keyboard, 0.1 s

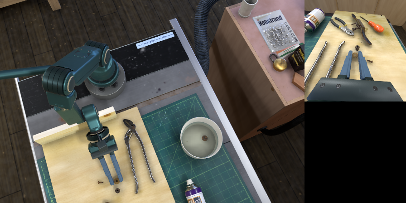R -113 889 69, 30 57 -76, -93 0 -36, 18. Camera 922, 0 94 35, 100 0 0

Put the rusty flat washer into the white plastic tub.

> r2 x5
